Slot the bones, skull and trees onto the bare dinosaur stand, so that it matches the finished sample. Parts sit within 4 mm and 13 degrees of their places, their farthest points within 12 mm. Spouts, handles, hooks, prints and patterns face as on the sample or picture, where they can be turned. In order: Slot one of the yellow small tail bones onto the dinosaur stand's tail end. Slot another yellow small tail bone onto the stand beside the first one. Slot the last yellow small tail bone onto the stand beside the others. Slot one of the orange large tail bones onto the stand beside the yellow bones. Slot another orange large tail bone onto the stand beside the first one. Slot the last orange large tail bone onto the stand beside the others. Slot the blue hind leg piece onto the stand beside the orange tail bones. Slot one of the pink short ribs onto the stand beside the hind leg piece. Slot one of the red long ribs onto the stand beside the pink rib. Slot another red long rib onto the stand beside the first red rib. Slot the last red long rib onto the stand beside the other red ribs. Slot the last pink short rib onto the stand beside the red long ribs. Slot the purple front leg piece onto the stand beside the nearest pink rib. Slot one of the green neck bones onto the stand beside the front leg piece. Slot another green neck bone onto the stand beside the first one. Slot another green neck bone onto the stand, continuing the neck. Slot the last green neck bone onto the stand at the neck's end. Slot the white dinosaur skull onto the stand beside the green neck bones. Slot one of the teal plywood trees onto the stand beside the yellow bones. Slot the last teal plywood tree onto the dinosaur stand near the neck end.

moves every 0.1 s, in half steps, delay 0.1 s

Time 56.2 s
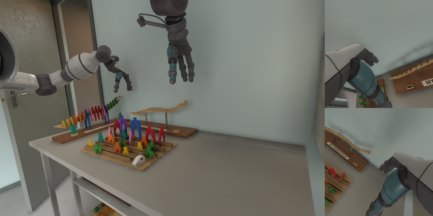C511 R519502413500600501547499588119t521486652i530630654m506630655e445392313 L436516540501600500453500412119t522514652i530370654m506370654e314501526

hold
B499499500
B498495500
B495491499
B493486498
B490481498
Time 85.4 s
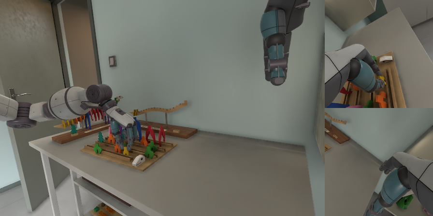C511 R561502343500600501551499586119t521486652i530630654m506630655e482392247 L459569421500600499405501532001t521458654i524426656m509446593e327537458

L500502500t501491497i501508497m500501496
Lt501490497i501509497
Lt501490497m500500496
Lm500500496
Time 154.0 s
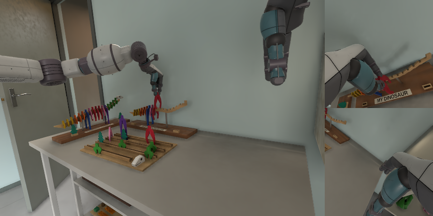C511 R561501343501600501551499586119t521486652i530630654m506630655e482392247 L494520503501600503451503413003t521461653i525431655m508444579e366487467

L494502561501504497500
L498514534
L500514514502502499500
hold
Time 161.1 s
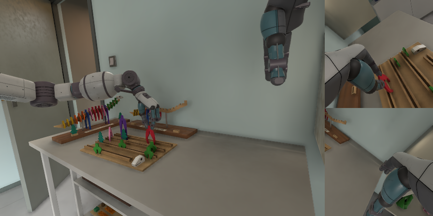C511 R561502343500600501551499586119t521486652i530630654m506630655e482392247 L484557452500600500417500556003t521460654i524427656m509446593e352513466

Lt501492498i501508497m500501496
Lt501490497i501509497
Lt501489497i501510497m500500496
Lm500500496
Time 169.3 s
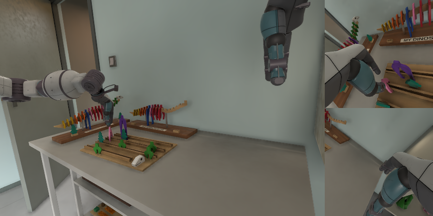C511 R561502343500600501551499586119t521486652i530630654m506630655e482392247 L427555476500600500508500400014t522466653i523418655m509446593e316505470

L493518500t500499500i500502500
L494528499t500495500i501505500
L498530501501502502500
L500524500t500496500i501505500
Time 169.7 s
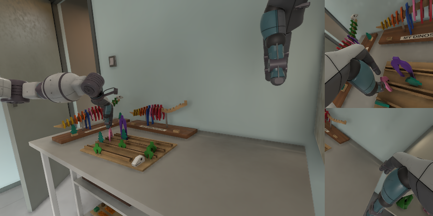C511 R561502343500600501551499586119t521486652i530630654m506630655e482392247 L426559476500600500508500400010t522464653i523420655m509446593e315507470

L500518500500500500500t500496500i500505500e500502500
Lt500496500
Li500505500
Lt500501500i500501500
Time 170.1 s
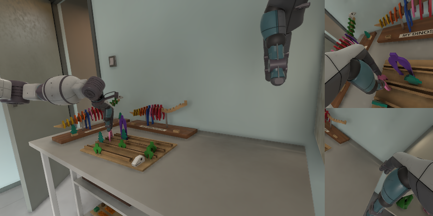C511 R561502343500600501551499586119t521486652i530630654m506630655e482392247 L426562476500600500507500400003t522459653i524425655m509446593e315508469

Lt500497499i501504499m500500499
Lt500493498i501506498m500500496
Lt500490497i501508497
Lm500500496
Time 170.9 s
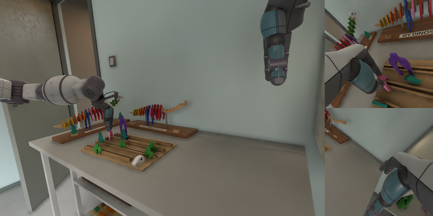C511 R561502343500600501551499586119t521486652i530630654m506630655e482392247 L426562476500600500508500400001t521458653i524427655m509446586e315508469

L503458501
L507430503m500500496e508466509
L513412506500504500500e512456511
L528402511500506500500e524432516
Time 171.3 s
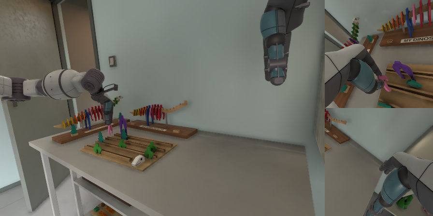C511 R561501343500600501551499586119t521486652i530630654m506630655e482392247 L427551476500600500507500400001t521458653i524427655m509445581e316505470

L541402516498508501500t502492498m500499498e532414517
L555406524500512500500e544426513
L568418528500516500500e548448508
L578430533502518499500
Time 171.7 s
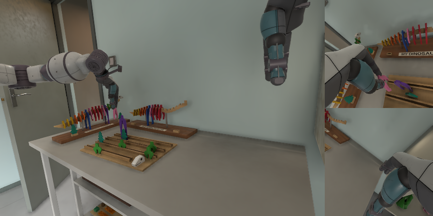C511 R561502343500600500551499586119t521486652i530630654m506630655e482392247 L437531480500600500499500400002t522458653i524428655m509444579e322489473

L586440538502520499500
L591454539502522499500
L595464542503524498500e566476496
L598476542503524498500e562478494
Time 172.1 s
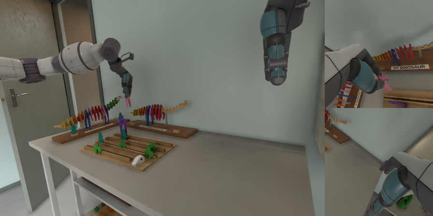C511 R561502343501600500551499586119t521486652i530630654m506630655e482392247 L456519488499600501484501401002t522458653i524428655m509444579e336482474

L601484543503524498500e567486490
L602492544502524496500e571496488
L602502544502524496500e571500486
L601512543502524496500e574508482
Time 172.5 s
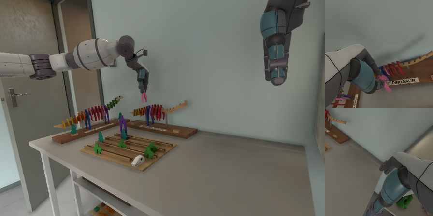C511 R561502343501600500551499586119t521486652i530630654m506630655e482392247 L477516497500600501467501406002t522458653i524428655m509444579e351478471

L598520542504524495500e577510480
L590536540504520495500e569516478
L576546534504518495500
L549548521503512498500
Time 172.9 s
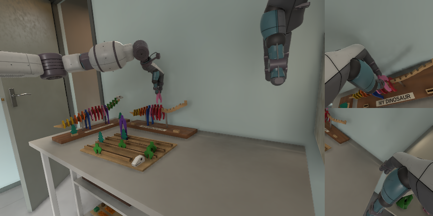C511 R561502343501600500551499586119t521486652i530630654m506630655e482391247 L498520505501600502452502412002t522458653i524428655m509444579e368479467

L524544511503506498500
L505528504
L498512501
hold
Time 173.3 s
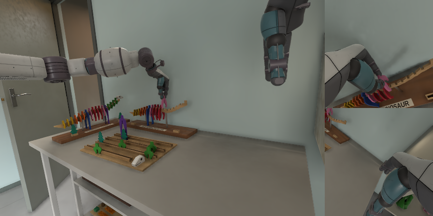C511 R561502343500600500551499586119t521486652i530630654m506630655e482392247 L503528507502600504448504414002t522458653i524428655m509444579e373484464

hold
L503504498501504502500t502490497i502510496
L505510497503506505500t502487496i502512495
L503530498i502513496
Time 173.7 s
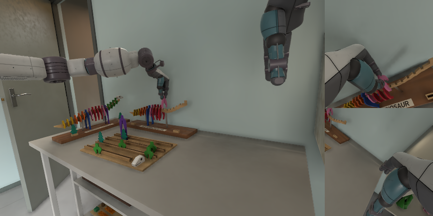C511 R561502343500600501551499586119t521486652i530630654m506630655e482392247 L503528507501600504447504415002t522458653i524428655m509444579e373484464

L502548499t502486496
L500558500i502514496e497524499
L500554500
L499540498
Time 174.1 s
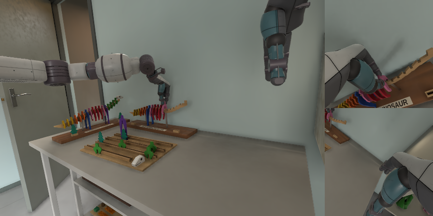C511 R561502343500600500551499586119t521486652i530630654m506630655e482392247 L503538507500600505446504416001t522457653i524428655m509444579e374488464

L499530498
L500524500
L501518502
hold
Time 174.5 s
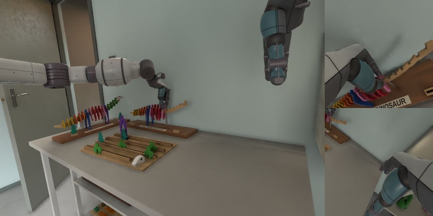C511 R561501342501600501551499586119t521486652i530630654m506630655e482392247 L503543507500600505446505416001t522457653i524428655m509444579e373491463

L501514502
hold
hold
L501510502t501493498i501507498
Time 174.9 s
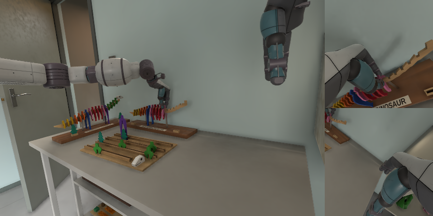C511 R560501342501600501551499586119t521486652i530630654m506630655e482392247 L503543507500600505446505416001t522457653i524428655m509444579e373492463

L501508502t501500500i500501500
Lt500501500i500499500
L500506500
Lt500501500i500499500
L501500502i500499500
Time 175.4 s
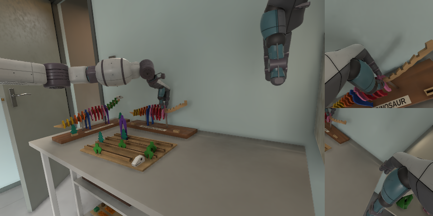C511 R561502342500600501551499586119t521486652i530630654m506630655e482392247 L503543507500600505446505416003t521459653i524426655m509444579e373492463

L501484502t500505500i499494500m500500501
L499466498500502500500t501509500i499490499m500500502
L487454491500512500500t500508500i499492499m500501509e477474512
L471458485498522501500t500503500i499496500m500501506
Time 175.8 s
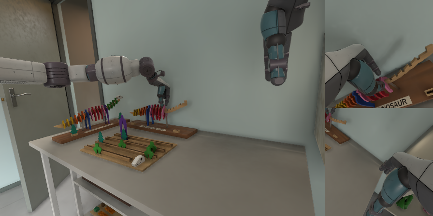C511 R561502343500600501551499586119t521486652i530630654m506630655e482392247 L503538506500600505445504417013t522465653i523419655m509445580e373490464

L458472482498530501500m500503507
L452488476497536499500m500502505
L449496476497538499500i500501500
L449498476496540500500m500500503
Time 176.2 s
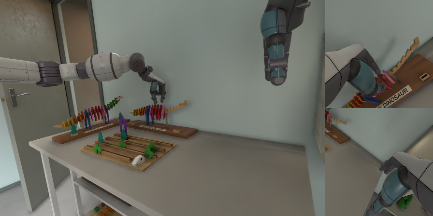C511 R561502343500600501551499586119t521486652i530630654m506630655e482392247 L494533502501600505427504432014t521467653i523417655m509448589e361488468

L451500474496540500500m500499502e431504515
L450500473496540500500
L450500473497538502500m499499502
L451502474497538502500m499499502
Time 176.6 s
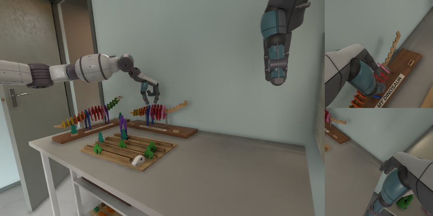C511 R561502343500600501551499586119t521486652i530630654m506630655e482392247 L483533496502600504410503456014t521467653i523417655m509447591e346490472

L451502474496540500500
L451502474496540500500
L450502473497538499500m500499500e452508502
L450506473497538502500e455506500
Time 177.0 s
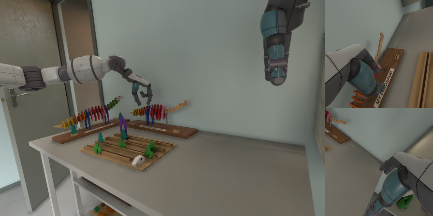C511 R561502343500600501551499586119t521486652i530630654m506630655e482392247 L473533491502600502402502482014t521467653i523417655m508446593e335492473

L451504474497540502500
L451504474497540502500
L451508474497540502500
L451508474497540502500
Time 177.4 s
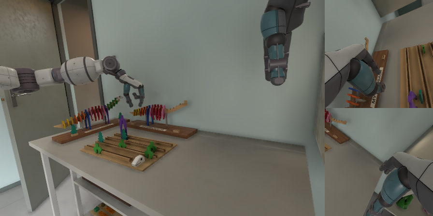C511 R561502343500600501551499586119t521486652i530630654m506630655e482392247 L462534485501600501401501511015t521467653i523417655m508446593e326494473

L450508473497538502500
L450510473497538502500
L453512475498538501500e480506498
L458516479499534503500
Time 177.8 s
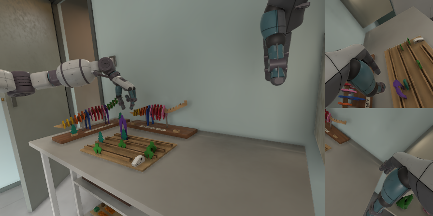C511 R561502343500600501551499586119t521486652i530630654m506630655e482392247 L451536480501600500408501539015t521467653i523417655m508446593e319498472

L468518483498526504500
L480518487497516502500
L490514495498508501500
hold
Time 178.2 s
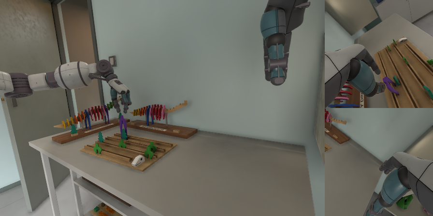C511 R561502343500600501551499586119t521486652i530630654m506630655e482392247 L445540476500600500415500553015t521467653i523417655m508446593e316500472

hold
hold
L501508497500498500500
L502516496501496502500t500499500i500502500
L502524496t500496500i501505500
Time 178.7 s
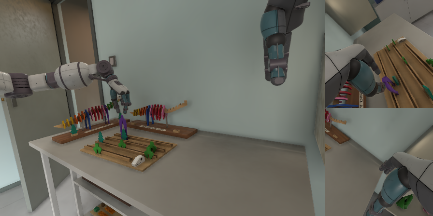C511 R561502343500600501551499586119t521486652i530630654m506630655e482392247 L445541476500600500415500553015t521467653i523417655m508446593e316500471

L502526499i501505500
L500524500t500496500i501506500
L500518500t500497500i500505500
Lt500497500i500505500
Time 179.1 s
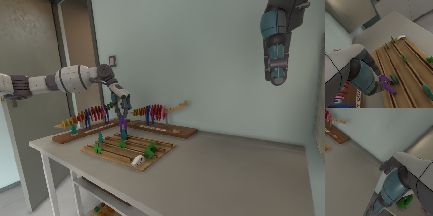C511 R561502343500600501551499586119t521486652i530630654m506630655e482392247 L445546476499600500415499552008t522463653i524423655m508446593e316502471

L500502500t500497500i501505500
Lt500496500i501505500
Lt500501500i501506500
Lt500498499i500504498
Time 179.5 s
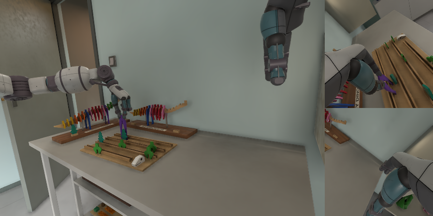C511 R561502343500600501551499586119t521486652i530630654m506630655e482392247 L445547476499600500415499552003t522460653i524427656m508445593e316503471

Lt501494498i501506497m500500497
Lt501488497i501507497m500501496
Lt501490498
Lm500500496
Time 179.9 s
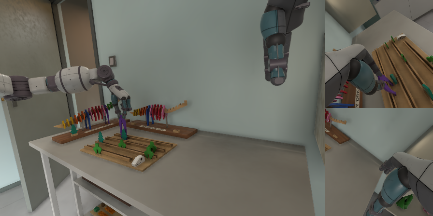C511 R561502343500600501551499586119t521486652i530630654m506630655e482392247 L445547476499600500415499552002t522460653i524429655m508446590e316503471

L500498500m501500496
L500482500m501500496
L504462502500498500500m500500496
L517438508500488500500e510464508
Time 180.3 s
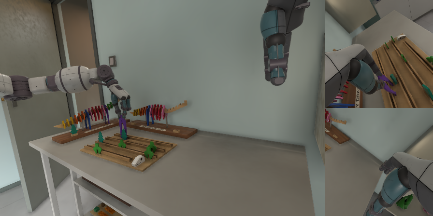C511 R561502343500600501551499586119t521486652i530630654m506630655e482392247 L445545476499600500415499552001t522459653i524429655m509446586e316503471

L529426512500478500500m500500496e515458509
L542428518499470498500e521460508
L549442521499464498500m500500497
L551452524502462499500
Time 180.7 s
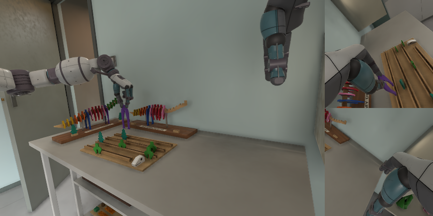C511 R561501343500600501551499586119t521486652i530630654m506630655e482392247 L451531478500600500408500539001t522459653i524429655m509446581e320495473

L549458526502462499500i501509497m500499498
L550462523501464497500
L550466523501464497500
L550470523502462499500
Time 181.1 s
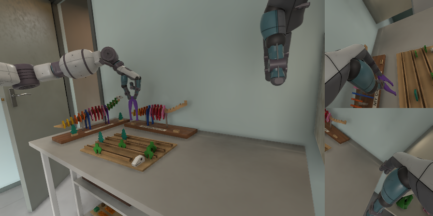C511 R561502343500600500551499586119t521486652i530630654m506630655e482391247 L462522483500600499401500513002t522459653i524429655m509445579e327489474

L551472524503462498500e539466501
L551474524503462498500e540466500
L551474524503462498500e539468499
L550478523502462499500
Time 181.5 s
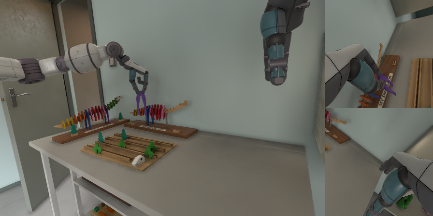C511 R561502343501600500551499586119t521486652i530630654m506630655e482391247 L473515488501600500401501485002t522459653i524429655m509445579e335482474

L550478523502462499500
L550480523503462498500
L550482523503464498500
L551482524503462498500
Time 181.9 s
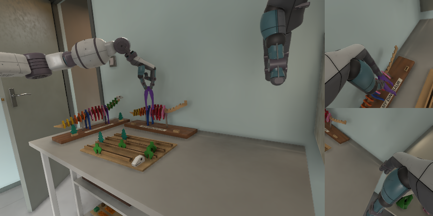C511 R561502343501600500551499586119t521486652i530630654m506630655e482392247 L484511493502600500409502458002t522459653i524429655m509445579e346477473

L551484524503462498500
L550486523503462501500e566474482
L552486522503462501500e569472478
L552488522504462500500e574476474
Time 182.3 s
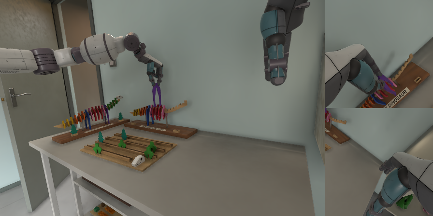C511 R561502343501600500551499586119t521486652i530630654m506630655e482392247 L495507498502600501424502435002t522459653i524429655m509445579e359472469

L550496523504464500500e574484472
L543508520503470498500e562492475
L530530514503476501500
L515542509503486501500
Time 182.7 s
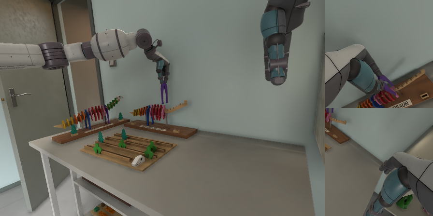C511 R561502342501600500551499586119t521486652i530630654m506630655e482391247 L505506502503600502443503418002t522459653i524429655m509445579e374468464

L505540504
L500526500
hold
hold
